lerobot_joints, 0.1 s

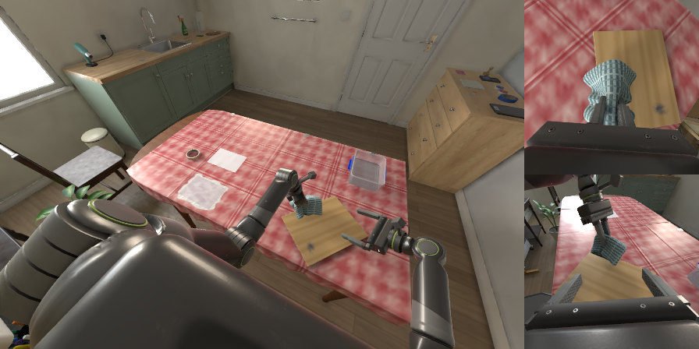R joints 12 14 88 69 -75 100, 530 -140 177, 30 81 -50, 95 -26 15, 110. L joints 24 -8 76 15 -82 -43, 578 55 114, 24 -40 -89, -78 -62 6, 20. Torso joints 833. Camera 125 34 790, 58 29 -76, 45 -89 0
{"right_j1.pos": 11.7, "right_j2.pos": 13.8, "right_j3.pos": 88.3, "right_j4.pos": 69.3, "right_j5.pos": -75.4, "right_j6.pos": 100.3, "right_grip.pos": 100, "left_j1.pos": 24.1, "left_j2.pos": -7.6, "left_j3.pos": 76.1, "left_j4.pos": 15.5, "left_j5.pos": -81.6, "left_j6.pos": -42.9, "left_grip.pos": 18, "t1.pos": 832.8}

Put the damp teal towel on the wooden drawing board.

{"right_j1.pos": 11.6, "right_j2.pos": 13.8, "right_j3.pos": 88.4, "right_j4.pos": 69.3, "right_j5.pos": -75.4, "right_j6.pos": 100.3, "right_grip.pos": 100, "left_j1.pos": 26.4, "left_j2.pos": -9.8, "left_j3.pos": 72.0, "left_j4.pos": 16.0, "left_j5.pos": -80.3, "left_j6.pos": -48.5, "left_grip.pos": 11, "t1.pos": 832.8}
